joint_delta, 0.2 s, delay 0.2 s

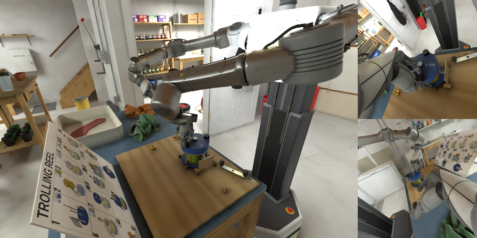R joints 54 66 -61 79 147 -81 -30, 537 -291 212, -71 41 -57, 50 87 0, 21, tips 15 24 122, 17 77 124, 7 47 80, -11 43 71. L joints 77 36 -82 81 124 -72 -90, 593 61 131, 0 0 -100, 76 65 0, 18, tips 16 -34 134, 25 -69 135, 6 -68 135, -11 -44 68. Torso joints 804. Base. Camera 852 558 498, -39 -82 -43, -89 44 -4

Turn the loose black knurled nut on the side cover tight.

R500501500502500501501500t500500500i500500500m500500500r500501500 L530384486393442256164484t500491498i499505499m500505498r500499495 B500500500
